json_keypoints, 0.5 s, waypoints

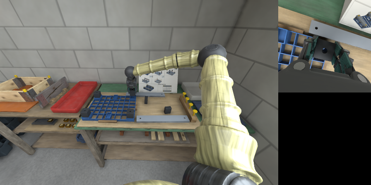R 819 -392 121, 30 -20 -93, -54 -84 0, 49. Base. Head -31 35. Camera 127 -45 628, 70 -42 -57, -52 -86 0
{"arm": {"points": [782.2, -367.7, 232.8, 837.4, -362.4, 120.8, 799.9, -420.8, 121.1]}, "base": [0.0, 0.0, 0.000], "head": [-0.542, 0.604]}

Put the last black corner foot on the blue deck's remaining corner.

{"arm": {"points": [781.9, -368.1, 220.3, 835.0, -365.8, 108.6, 802.0, -416.6, 108.2]}, "base": [0.2, 0.0, 0.000], "head": [-0.540, 0.605]}
